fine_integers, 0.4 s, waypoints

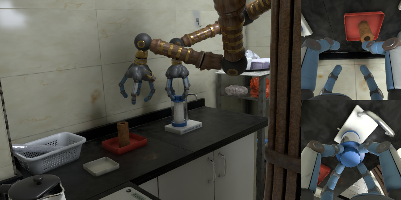R 671 -20 209, 0 0 -100, -100 -1 0, 57, tips 0 -38 178, 39 0 179, 0 39 178, -38 0 179. L 632 278 259, 33 2 -94, -71 66 -23, 82, tips 0 51 179, 50 0 179, 0 -50 179, -50 0 179. Camera -609 978 551, 83 -52 -22, -54 -84 -6
67130,-2027,20927,22335,-22070,2,5738,0,-3820,17846,3881,20,17852,42,3879,17834,-3838,-3,17879,63213,27770,25852,-11689,25704,-1665,8178,0,5091,17863,5035,20,17896,5,-5046,17887,-5046,11,17869

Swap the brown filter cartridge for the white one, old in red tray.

67130,-2020,20946,24124,-20186,22,2980,0,-1523,16850,677,34,16421,40,707,16386,-625,-21,16371,63209,27767,25858,-11691,25708,-1669,8184,0,5101,17862,5016,19,17899,5,-5014,17910,-5026,11,17894
